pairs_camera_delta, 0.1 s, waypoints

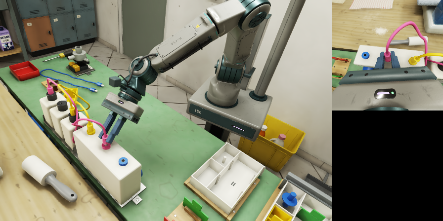R -172 76 655, -47 88 -12, -84 -40 36, 17. Camera 1502, 9 -78 -62

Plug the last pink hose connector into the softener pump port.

position x=-3 y=+23 z=+19 rotation rx=+0.5 ry=+0.1 rz=-0.3 grip=-17
